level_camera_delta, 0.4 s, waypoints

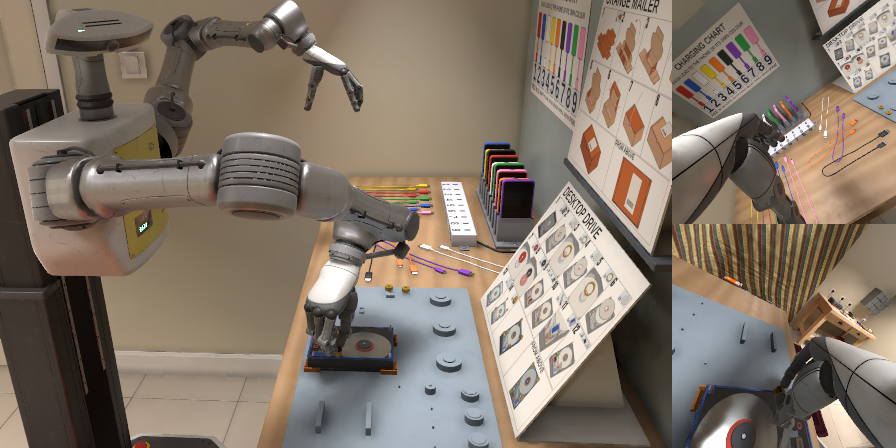R -16 611 923, -2 100 -3, -53 -4 -85, 1, tips 18 38 123, 19 63 123, 7 47 74, -11 45 66. L -18 327 1560, 0 100 0, -100 0 9, 104, tips 9 10 133, 25 -112 135, 6 -113 135, -11 -113 131. Base. Camera 662, -1 38 92, 100 2 0

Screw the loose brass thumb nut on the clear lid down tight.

R502502500500615500499t501510496i501492497m500501497r500501496 L500499499500500500500 B500500500
